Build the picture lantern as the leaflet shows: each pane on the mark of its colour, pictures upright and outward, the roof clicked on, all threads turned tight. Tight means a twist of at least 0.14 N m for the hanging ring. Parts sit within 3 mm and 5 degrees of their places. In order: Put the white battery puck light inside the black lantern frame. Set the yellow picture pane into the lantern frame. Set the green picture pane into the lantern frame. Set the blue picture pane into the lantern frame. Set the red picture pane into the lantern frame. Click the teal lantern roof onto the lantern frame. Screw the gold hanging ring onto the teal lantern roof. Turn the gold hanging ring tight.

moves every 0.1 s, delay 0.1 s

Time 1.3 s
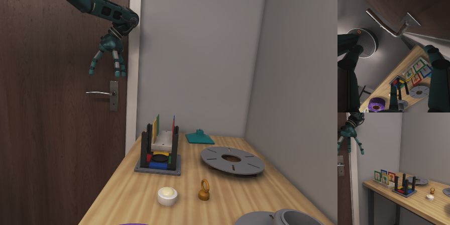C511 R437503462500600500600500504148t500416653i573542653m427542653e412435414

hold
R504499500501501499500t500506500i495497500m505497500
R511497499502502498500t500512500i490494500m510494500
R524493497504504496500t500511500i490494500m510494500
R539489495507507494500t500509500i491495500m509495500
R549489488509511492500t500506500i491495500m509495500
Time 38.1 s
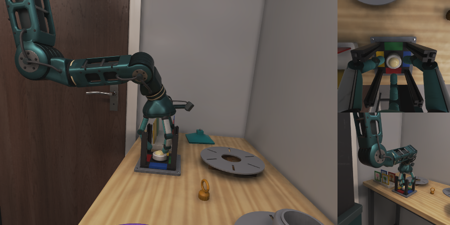C511 R497552390510599499444505417050t500467652i529517652m471517652e415499380

R497447513499485502500t500511500i490494500m510494500
R494456528498474503500t500511500i490494500m510494500
R490469543498466504500t500503499i496498498m504498498
R488483554498460505500t500501500i499499500m502499500
R487494559498457505500t500501500i498499500m502499500
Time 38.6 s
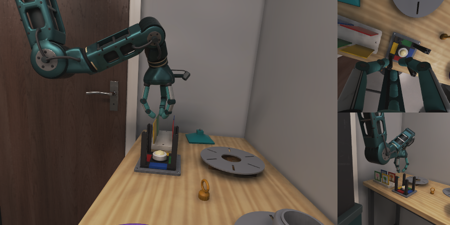C511 R494531403507600499481500402026t500478652i519511652m482511652e424497381

R486503559499459504500t500506499i493496498m507496498
R487509555500465504500t500503500i498499500m502499500
R490517541501475503500t500502500i497498499m503498499
R494521525501484502500t500499501i502501501m498501501
R497519510501492501500i501501501
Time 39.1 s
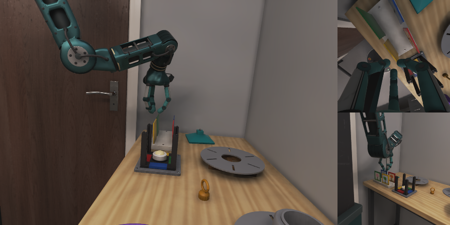C511 R488535429501600499540499409018t500482652i515509651m485508651e435493391

R499513503m498501501
R500507500
hold
hold
hold
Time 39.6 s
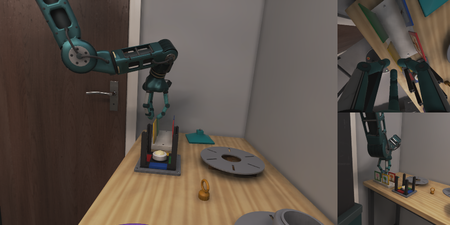C511 R488540431500600500545500410021t500481652i516509652m484509652e435493392

R501502500
R502506500
R501511500
R500515500t500503500i498499500m502499500
R500513500t500505500i496498500m504498500
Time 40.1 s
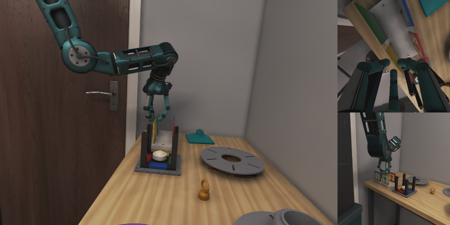C511 R489544431500600500544500410020t500482652i516509652m484509652e435493392

R500509500t500505500
Rt500505500i496498500m504498500
Rt500505500i496498500m504498500
R500500500t500505500i496498500m504498500
Rt500505500i496497500m504498500
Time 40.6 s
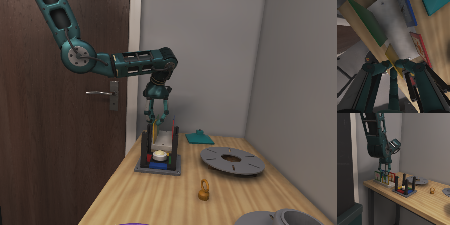C511 R489546431500600500544500410008t500489653i511506653m489506652e435493392

Rt500500499i499500500m504497500
Rt500499500m505497500
Ri500500499m505497499
Rt500509496i488493493m510494493
Rt500517491i478487486m518489486
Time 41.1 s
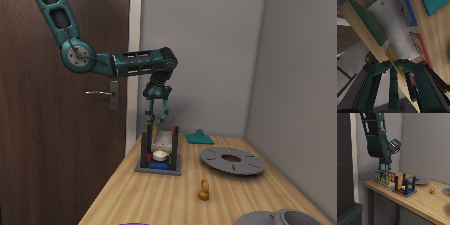C511 R489546431500600500544500410004t500490653i511507653m493504653e435493392

Rt500522487i472484479m524486479
R500499500
R500492500
R500483500500502500500
R500467499500512500500
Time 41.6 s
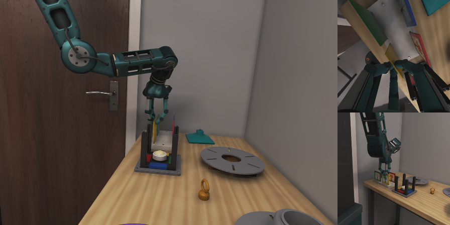C511 R489543431500600500543500410000t500494651i509505652m494503651e435493392

R501454497500524501500
R502448493500537501500
R504451488499546500500
R507458481499551500500
R509466474500552500500
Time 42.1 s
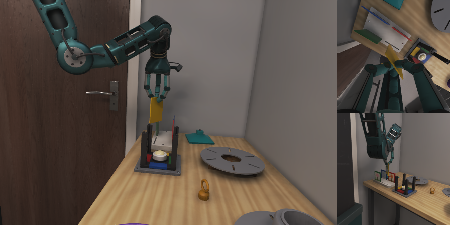C511 R490519426500600500478500402000t500494651i509505652m494503651e432494390

R512479465500552500500
R514491458500550500500
R515500456500543500500
R514506459499534500500
R509510473499521500500
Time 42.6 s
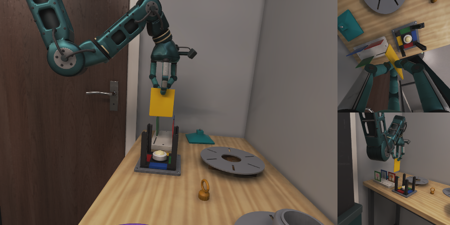C511 R496514407500600501417500445000t500494651i509505652m494503651e430495386

R504511488499509500500
R501509497
R500507500499500500500
hold
hold
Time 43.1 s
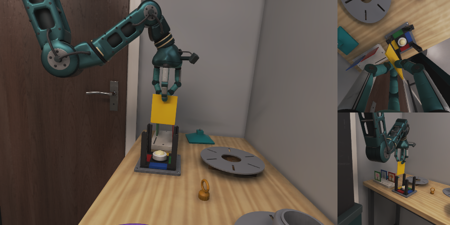C511 R498518402500600500410500457000t500494651i509505652m494503651e427496384

R500500500
hold
hold
R501501501
R502502501
R502503501
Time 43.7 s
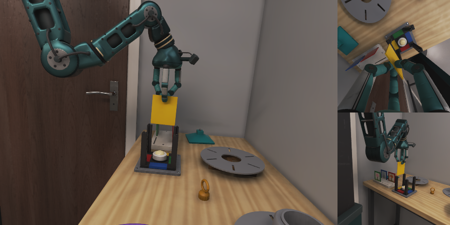C511 R498519402500600500410500457000t500494651i509505652m494503651e427496385

R501504500
R500505500
R500506500
R499506500
R499504500
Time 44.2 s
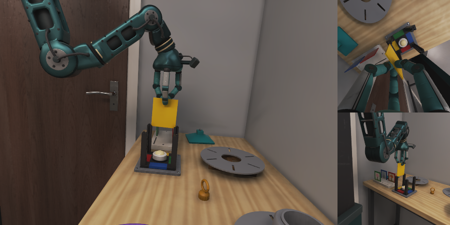C511 R498521402500600500410500457000t500494651i509505652m494503651e427497384

hold
hold
R500505499500500499500
R499510499501500498500
R498517499
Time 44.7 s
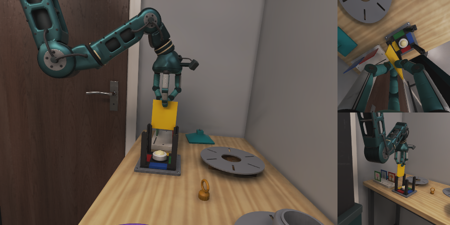C511 R498523402501600500410500457000t500494651i509505652m495503651e425497384

R499522500
R500529500500500499500
R500533500
R500531500
R500526500
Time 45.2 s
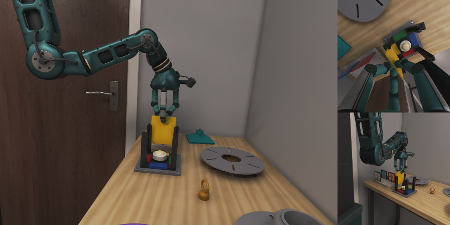C511 R498537402502600500410502456000t500494651i509505652m495503651e419498383

R500518500
R499511500
R500504500
hold
R500501500
hold
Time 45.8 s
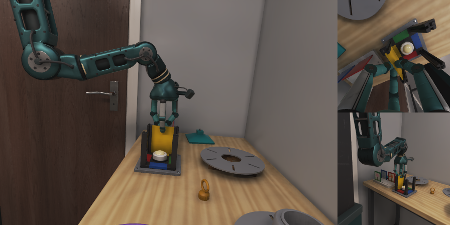C511 R498544402502600500410502457000t500493651i509505652m494503651e417499383

Rt500518488i474485481m523487481
R500500500t500512492i481489487m516491487
Rt500499498i495497496m502499497
Rt500490501i505503500m491505501
Rt500488502i507504501m490506502
R500499500t500489502m489506502
Rt500496501m495503501
Ri501501500m499501500
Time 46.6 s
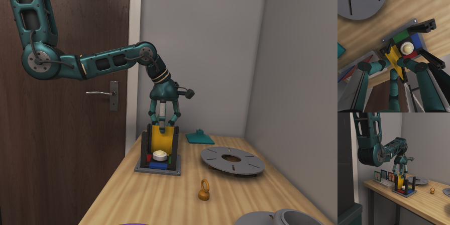C511 R498544402502600500410502457021t500481653i516509653m484509653e417499382

R500499500t500501500
R500493500
R500485501
R500477503500499500500
R499474509500495500500
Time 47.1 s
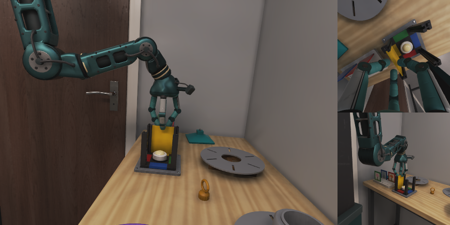C511 R498540402502600500410502456021t500481653i516509653m484509653e417499383

R495480525500483501500
R492489542499471501500
R491495551499459501500
R491498554499450501500
R491500554500446501500
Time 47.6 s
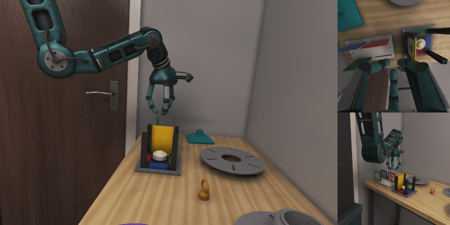C511 R495532423501600499449500414021t500481653i516509653m484509653e426496388

R490501553500446501500
R490503554501446501500
R490506555501449501500
R492511546501461501500
R494515534500475501500
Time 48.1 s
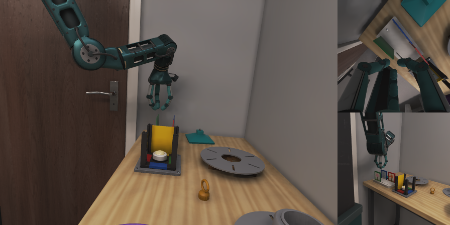C511 R491534449501600500530500405021t500481653i516509653m484509653e438490398

R496516517500488501500
R498512505
R500507499
hold
hold
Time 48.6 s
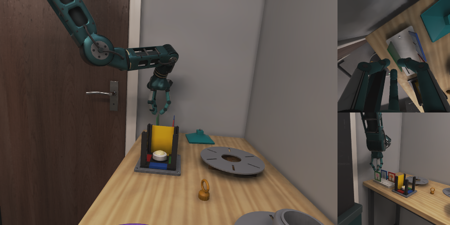C511 R490540455500600500545500410021t500481653i516509653m484509653e442487404

hold
R501503500
R501506500
R501511499501501500500
R500514499t500503500i497499500m503499500
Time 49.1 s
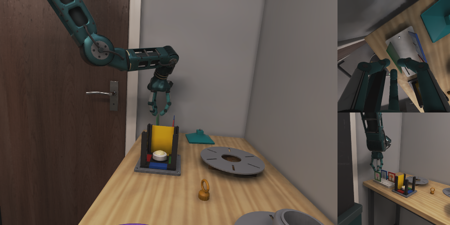C511 R490542455500600500544500410021t500481653i516509653m484509653e442487404

R500513500t500506500i496497500m504497500
R500509500i495497500m505497500
R500505500t500506500i495497500m505497500
Rt500506500i495497500m505497500
Rt500506500i495497500m505497500
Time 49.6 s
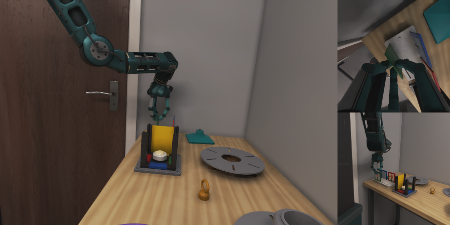C511 R490547455500600501544501410008t500488653i511506653m489506653e442487404

Rt500506499i499500499m505497499
Rt500504499i497498499
Rt500509495i487492492m511494493
Rt500516490i477487484m520489485
Rt500521486i471483478m526485479
hold
Rm524486481
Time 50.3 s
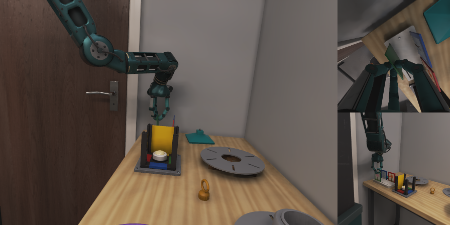C511 R490547455500600501544501410000t500494652i509505653m494503651e442487404

R499498500
R499492501
R500484500501498499500
R500470499506491492500
R499460496511482484500
R498455492514473476500
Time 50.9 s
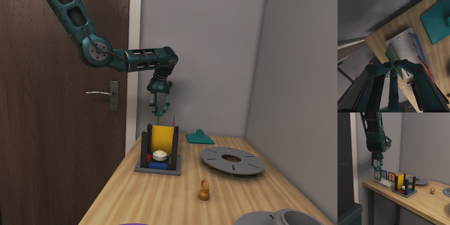C511 R491540455504600504548501412000t500494652i509505653m494503651e440488403

R500457489513466471500
R502462485509464466500
R504469482504466463500
R505477478499469461500
R507484475493471461500
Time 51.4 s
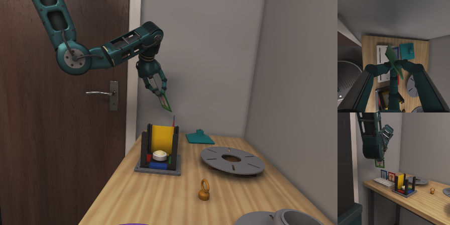C511 R492517448549579537584469455000t500494652i509505653m494503651e425496391

R508490471485473462500
R509495469478475464500
R509498469470476468500
R510500469465477472500
R511500469461477477500
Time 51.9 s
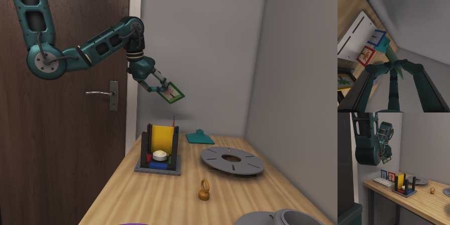C511 R496513434570558542560421508000t500494652i509505653m494503651e415499386

R511500469458477482500
R512499469457477488500
R513498469457476494500
R513498469458475502500
R513499470460474508500
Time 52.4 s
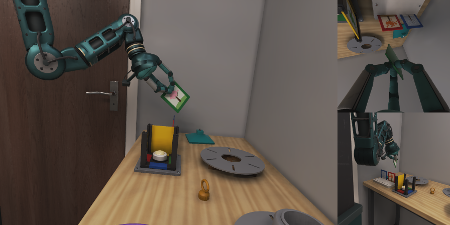C511 R501513417570566528520444580000t500494652i509505653m494503651e415499386

R514499469464473515500
R515499468467472521500
R515500466473471525500
R515502465479472528500
R512505470486478526500
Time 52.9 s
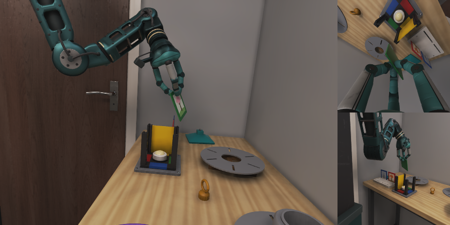C511 R507514397529595506475502597000t500494652i509505653m494503651e435493391

R509507478492485522500
R504508489496492514500
R501507497499497507500
R499505500
R500503500500500500500
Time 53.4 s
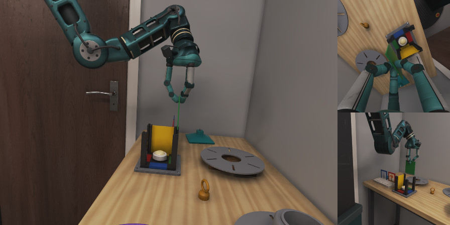C511 R509517389500600500456500590000t500494652i509505653m494503651e444489390

R500503500
hold
hold
hold
hold
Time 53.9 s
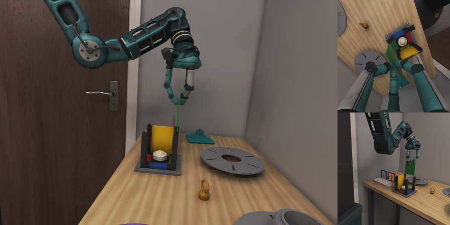C511 R509519389500600500456500590000t500494652i509505653m494503651e444489390

R499500500
R498502500
R499504499
R500505500
R500505500
